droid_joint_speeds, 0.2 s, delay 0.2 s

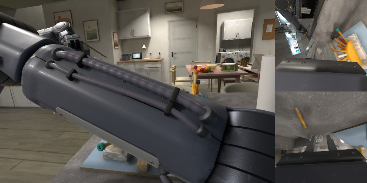R joints 44 36 -38 61 61 55 -87, 419 -755 101, 64 -19 -74, 21 98 -7, 34. L joints -25 58 39 46 3 71 21, 449 -268 306, -28 -78 -56, 30 49 -82, 30. Torso joints 529. Base. Camera 136 -716 361, 76 60 -25, 60 -79 -7

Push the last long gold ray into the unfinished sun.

[0.43, 0.50, 0.12, -0.76, 0.16, 0.14, 0.25, 0.69, 0.00, 0.00, 0.00, 0.00, 0.00, 0.00, 0.00, 0.73, 0.000, 0.000, 0.000, 0.00]
